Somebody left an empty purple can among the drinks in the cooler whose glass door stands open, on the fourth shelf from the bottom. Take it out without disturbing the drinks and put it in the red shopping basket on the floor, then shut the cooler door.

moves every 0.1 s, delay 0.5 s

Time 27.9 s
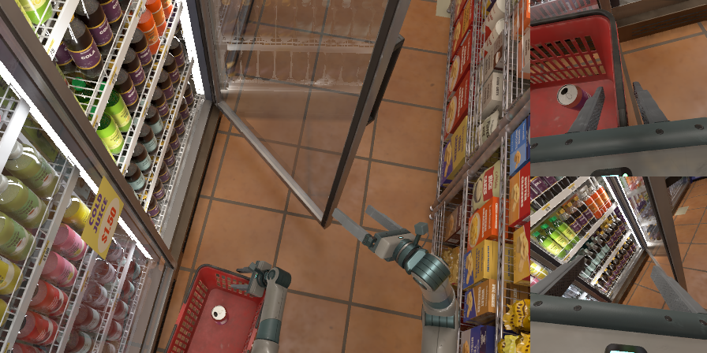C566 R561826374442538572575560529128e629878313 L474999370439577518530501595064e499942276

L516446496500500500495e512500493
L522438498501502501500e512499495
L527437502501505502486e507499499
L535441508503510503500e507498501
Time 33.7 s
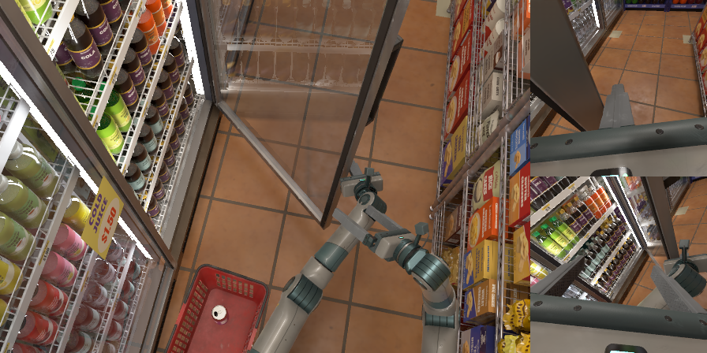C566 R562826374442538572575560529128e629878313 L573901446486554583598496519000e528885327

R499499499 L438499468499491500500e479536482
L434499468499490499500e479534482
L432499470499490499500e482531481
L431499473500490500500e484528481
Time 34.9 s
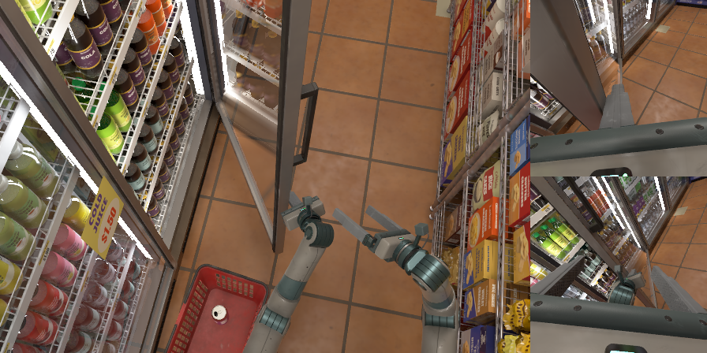C566 R562826374442538572575560528128e629878313 L513901419463556575588495547000e508918311

L428499487499490500500e479505500
L432499490499490500500e486503500
L437499491500491500500
L444498494500492500500
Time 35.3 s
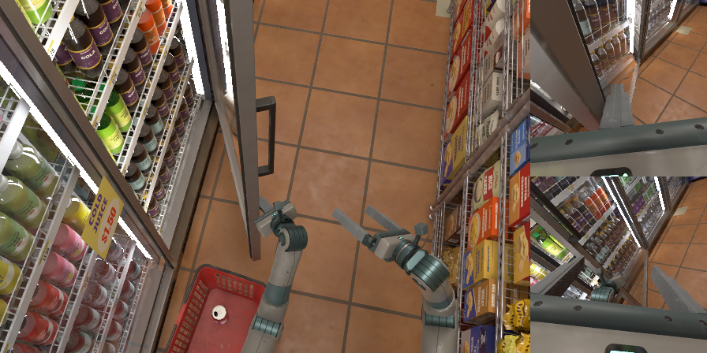C566 R562826374442538572575560528128e629878313 L486901412455556569582495558000e502923308

L447498496500493500500
R500499499 L451499498500493500500
L451499499500493500500e476497506
L452499500500493500500e475496507
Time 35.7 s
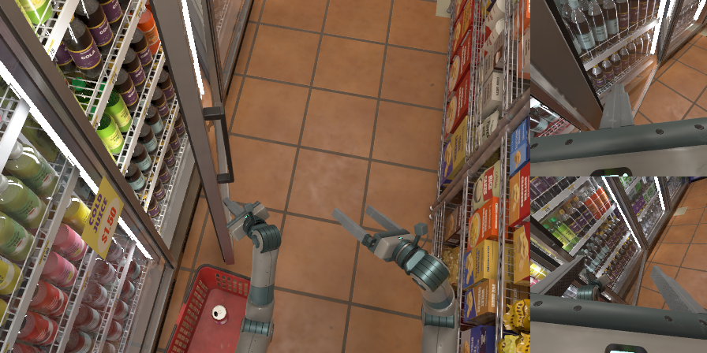C566 R561826374442538572575560528128e629878313 L465901409448557564576495565000e496924308

L452498500500494500500e474495508
L455498501500494500500e477495507
R500499499 L461498501500495500500
L468498502500495500500
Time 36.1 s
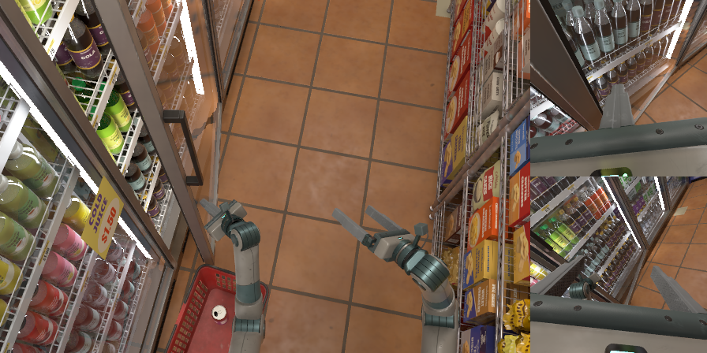C566 R561826374442538572575560528128e629878313 L446901408443557559569495572000e488924310

L473498502500496500500
L475498502500496500500
R500499499 L475499502500497500500
L476499502500497500500
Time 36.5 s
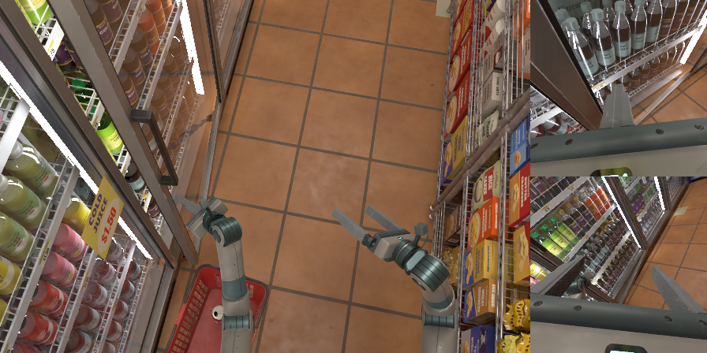C566 R561826374442538572575560528128e629878313 L432901409439558555565495576000e480922312

L478499502500497500500
L486498501
L493498500
Le496500500
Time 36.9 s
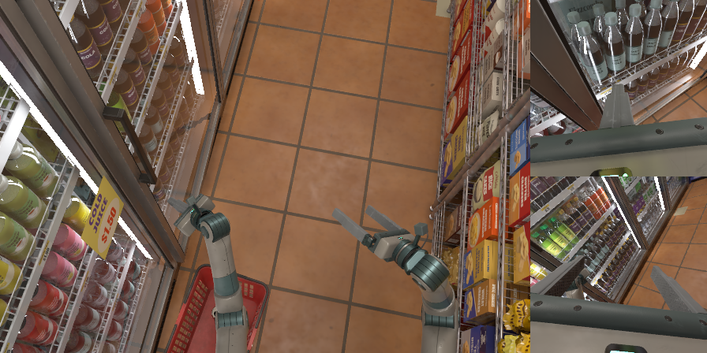C566 R561826374442538572575560528128e629878313 L421901410437558552561495579000e476920314

hold
hold
L513498497
L525499494
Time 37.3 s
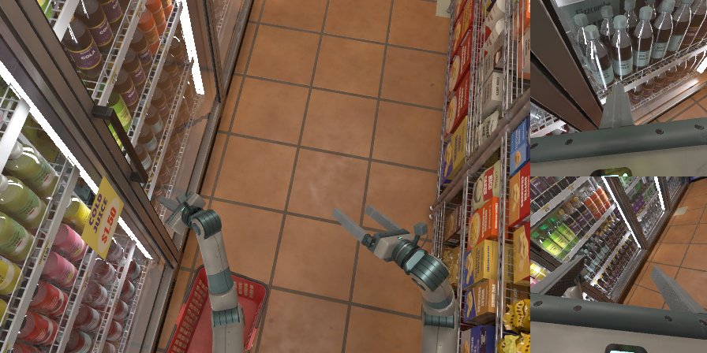C566 R561826374442538572575560528128e629878313 L416901410436558550559495581000e474919315

L543501490e526508493
L552505486500499500510e531510489
L557516481499498499508e535514484
L554526478498497499503e536517479
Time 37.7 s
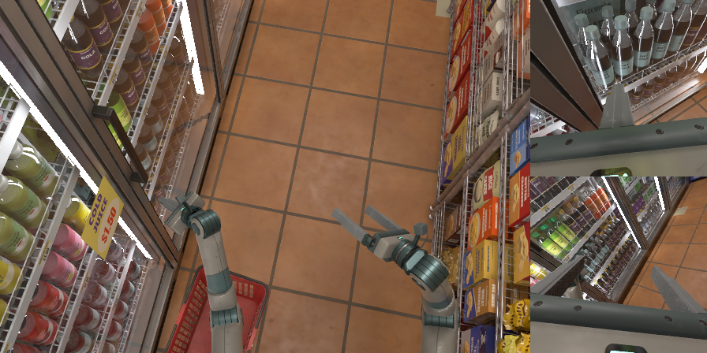C566 R561826374442538572575560528128e629878313 L417901410436558550559495581000e473919315

L547538476498496498500e533520473
L540545475498495497507e530520469
L535551474497495497500e527520467
L533552473497495497507e525519466
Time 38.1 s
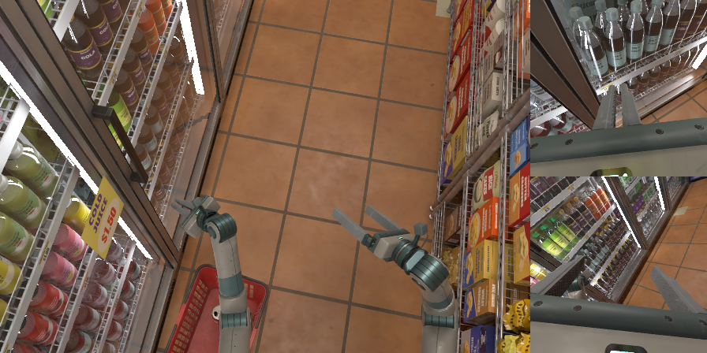C566 R561826374442538572575560528128e629878313 L436904405436558549558495581007e483922312

L533554473497495497500e524518466
L532554474497494496507e523515467
L532554474497494496500e523513468
L532553474497494497507e522511469
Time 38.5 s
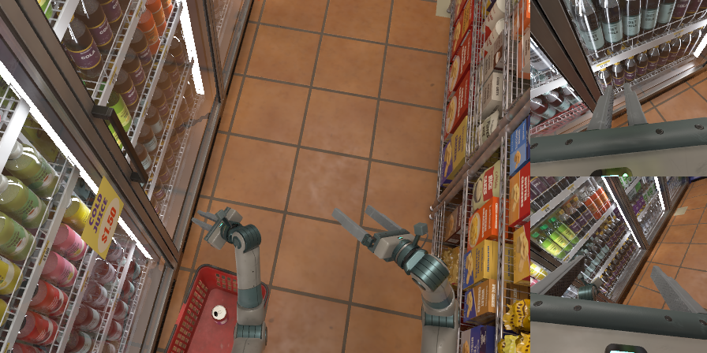C566 R561826374442538572575560528128e629878313 L448918398435561545554496584020e494929302

L533554473497495497500e518510469
L533554473497495497507e506511472
L532554473498495496500e497511476
L531554474498494496508e493510480
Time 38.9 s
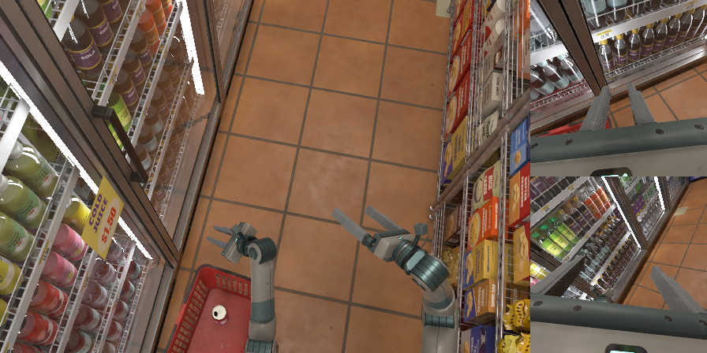C566 R561826374442538572575560528128e629878313 L460937389435565538548497588034e502935290

L531554474497494496500e494508482
L532554474497495496509e495506485
L529556475497495496500e497505486
L524558477497496496500e498504489
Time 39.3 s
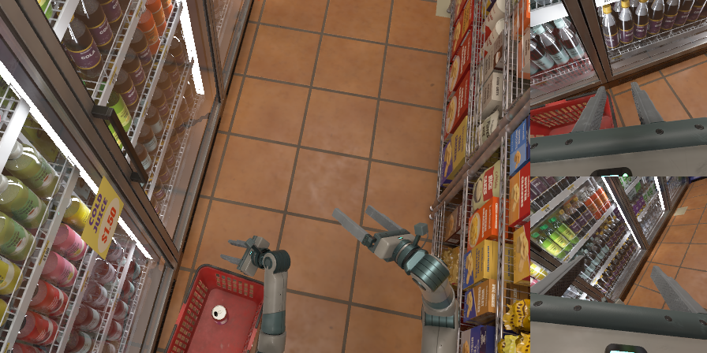C566 R561826374442538572575560528128e629878313 L471956380435568532543498590048e506939279

L513560484498496497500e497503493
L501561491e494502498
L490556498499498498500e491501503
L484548503e489500507
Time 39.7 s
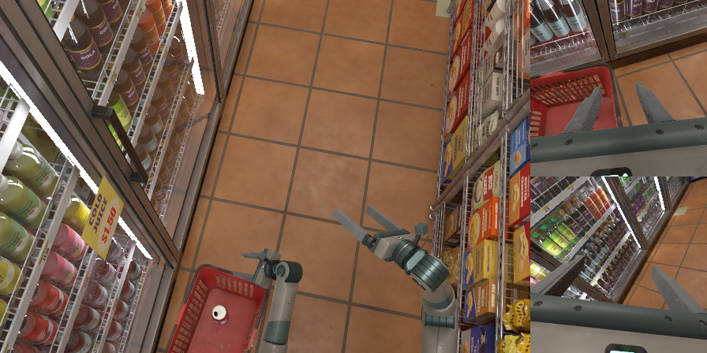C566 R561826374442538572575560528128e629878313 L482975371435572526536499593065e504942273

L483538506e489500509
L484532505e489500508
L486527505e491499508
L488522504e492498507
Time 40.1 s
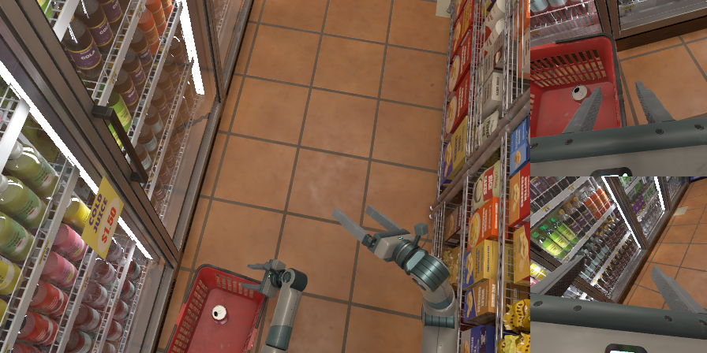C566 R561826374442538572575560528128e629878313 L484996367436574522532500595065e502943271

L493514503
hold
hold
hold
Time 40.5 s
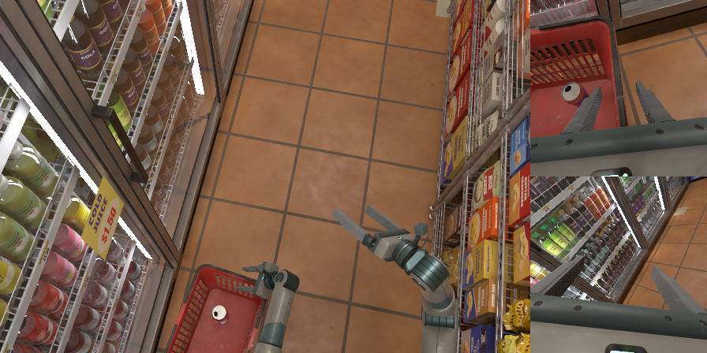C566 R561826374442538572575560528128e629878313 L478999369436574521532501595065e499943274

hold
hold
hold
L501499499
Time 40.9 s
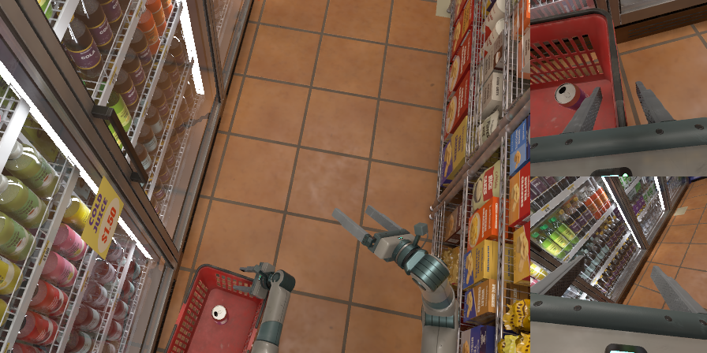C566 R561826374442538572575560528128e629878313 L477999370437575521532500595065e498942276

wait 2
L500499500500500500460
L500499500500500500460
L500499500500500500460
L500499500500500500473
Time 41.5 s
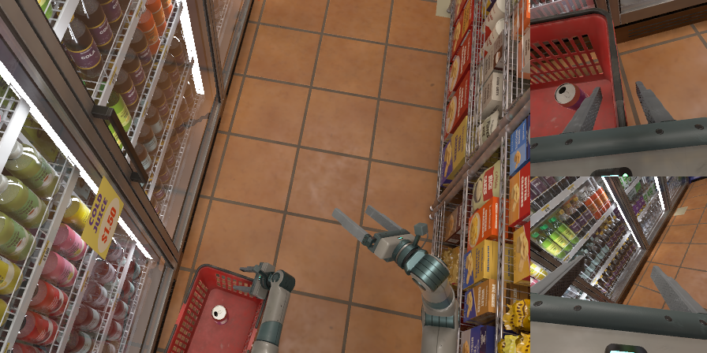C566 R561826374442538572575560528128e629878313 L477999370437575521532500595065e498942276

L500499501501501500500
hold
L502499505
L506499511
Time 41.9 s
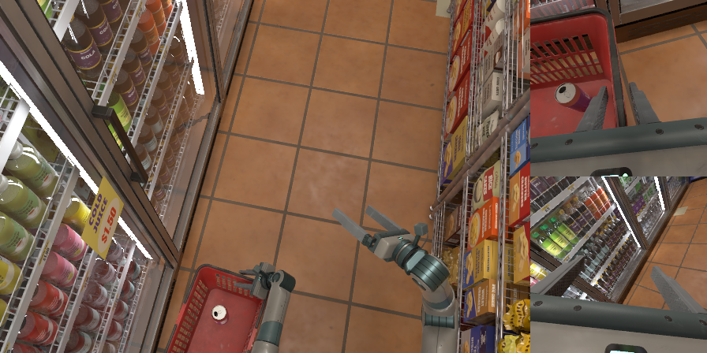C566 R561826374442538572575560528128e629878313 L477999369437574521532501595021e498942276

L511499520
L516499529
L519499535
L521499538
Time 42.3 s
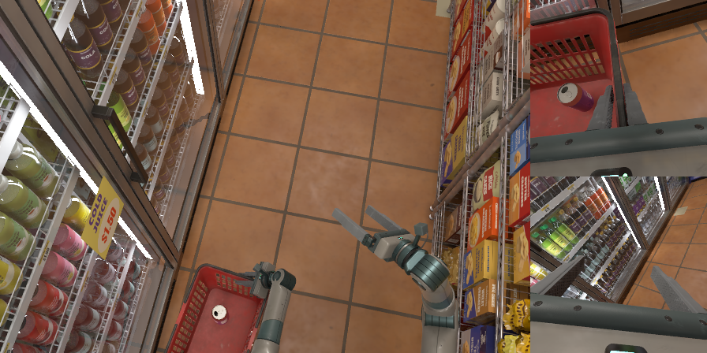C566 R561826374442538572575560528128e629878313 L477999369436574518531504595020e498942277

L521499538
L520499536
L518499531
L515499526
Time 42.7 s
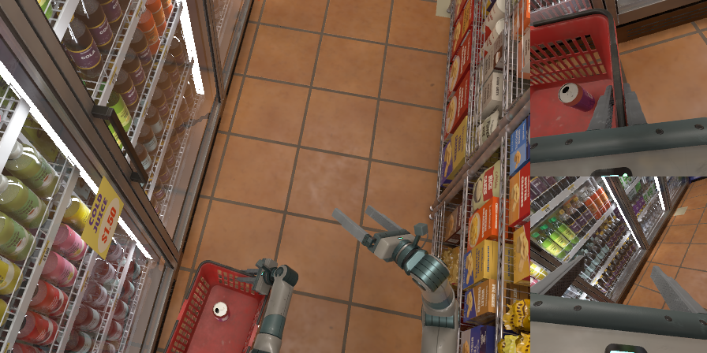C566 R561826374442538572575560528128e629878313 L480999376435574518532505595019e502937286

L511499518
hold
hold
hold
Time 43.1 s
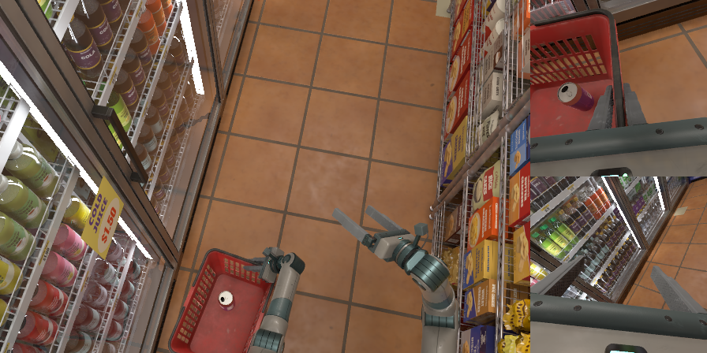C566 R561826374442538572575560528128e629878313 L486999386435573518532505595019e507927302

hold
hold
L501500503505500497540
L501500503505500497540
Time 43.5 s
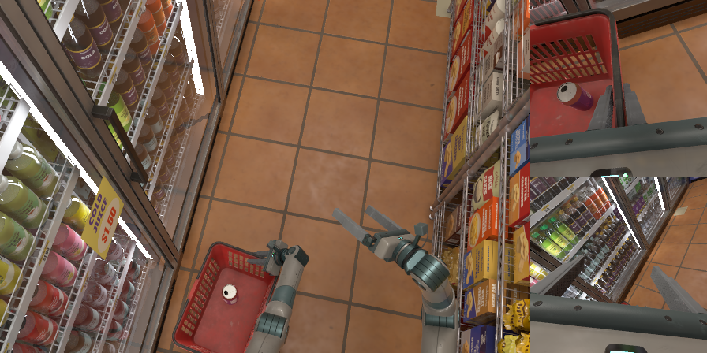C566 R561826374442538572575560528128e629878313 L489999391435574518533505594019e508921308

R500499499 L500501500504500498532
hold
hold
hold
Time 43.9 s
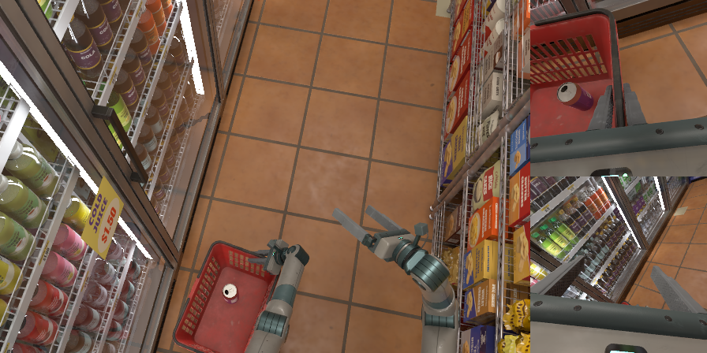C566 R561826374442538572575560528128e629878313 L489999392435574519533504594033e508921308

L502494499
L504485499
L508472497e500511485
L512459496e502513481
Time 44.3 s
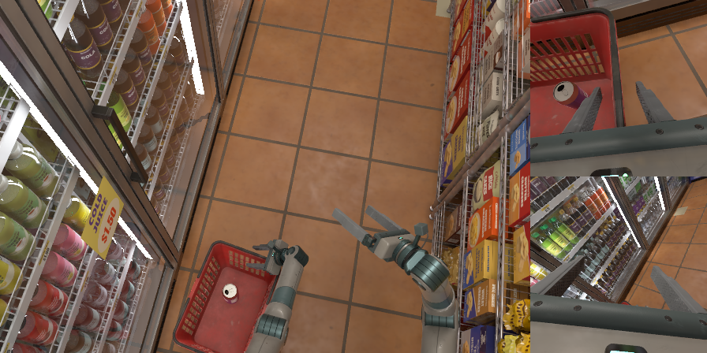C566 R561826374442538572575560528128e629878313 L489999392437574521533501595065e508923306

L514450495500500500505e505512481
L515444495e509508485
L513442496500500501520e510504489
L510440496e509501494
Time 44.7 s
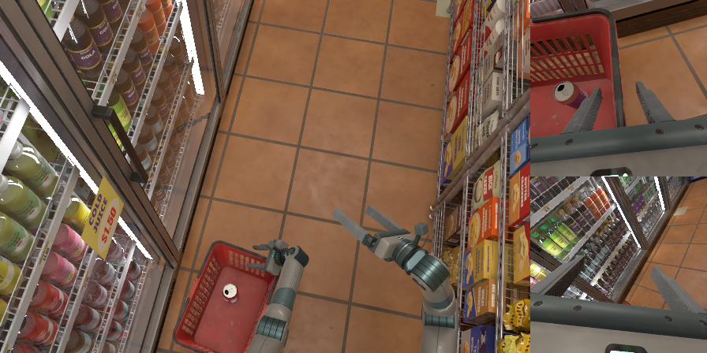C566 R561826374442538572575560528128e629878313 L490999392437574522533500595065e508925303

L507441497500500501525e508499498
L503444498e506497502
R499499499 L501452499500499500512e505495505
L500462500e503495506
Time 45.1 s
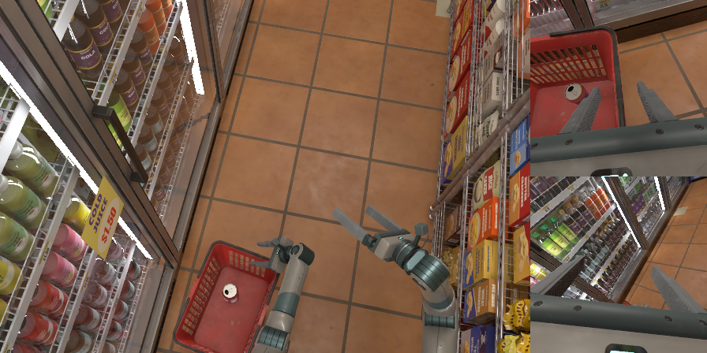C566 R561826374442538572575560528128e629878313 L495993391437575522533500594085e510930296

L500475500
hold
hold
hold
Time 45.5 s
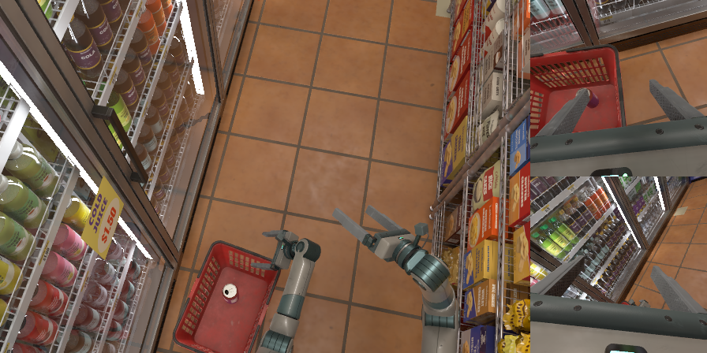C566 R561826374442538572575560528128e629878313 L497972390437575522533500594128e512930295

hold
hold
hold
hold
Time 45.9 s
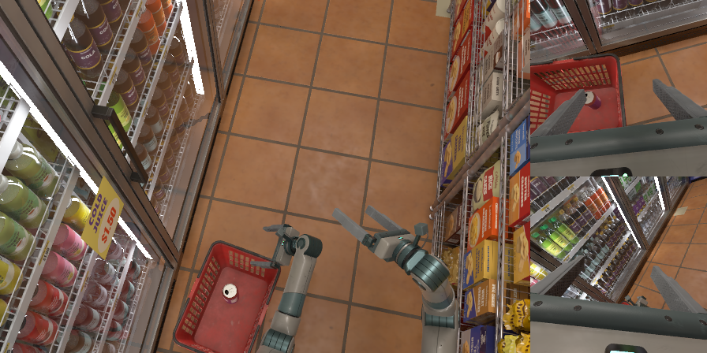C566 R561826374442538572575560528128e629878313 L497966390437575522532500595128e513929296

hold
hold
hold
hold
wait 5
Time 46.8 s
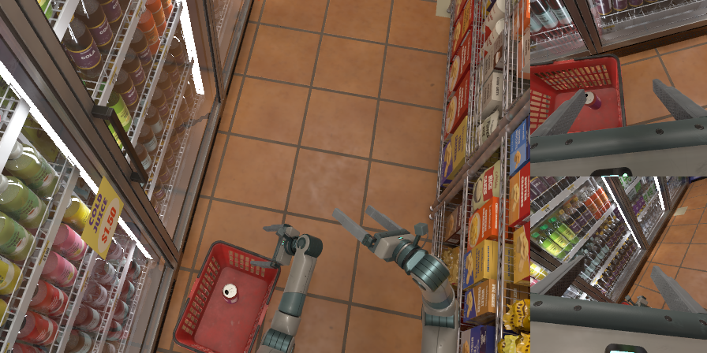C566 R561826374442538572575560528128e629878313 L497966390437575522532500595128e513929296

hold
hold
hold
hold
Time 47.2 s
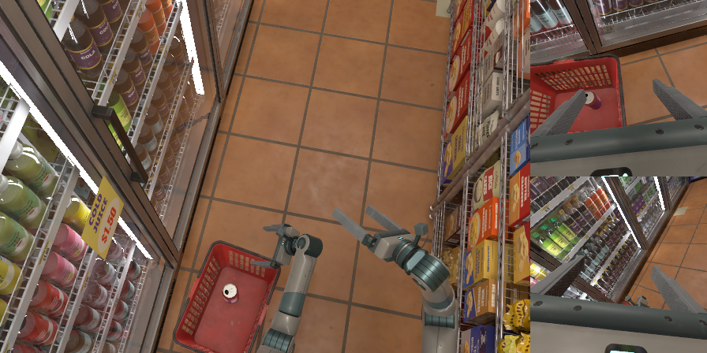C566 R561826374442538572575560528128e629878313 L497966390437575522532500595128e513929296

done
